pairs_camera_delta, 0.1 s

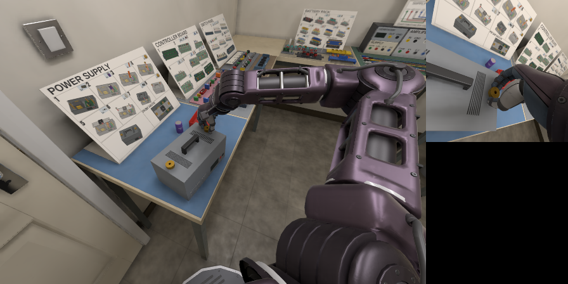R -19 -46 539, 1 70 71, -58 -58 58, 22, tips 13 22 104, 20 56 105, 6 58 105, -8 35 47, -18 35 42. Base. Head -31 46. Camera 483, 0 -70 -72

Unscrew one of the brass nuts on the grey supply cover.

position x=-1 y=-1 z=+0 rotation rx=+0.5 ry=+20.5 rz=+21.2 grip=-1 thumb thumb_x=+0 thumb_y=+0 thumb_z=+0 index index_x=+0 index_y=+0 index_z=+0 middle middle_x=+0 middle_y=-1 middle_z=+0 ring ring_x=+0 ring_y=-1 ring_z=+0 little little_x=+0 little_y=+0 little_z=+0 | base forward=+0 left=+0 turn_left=+0.0
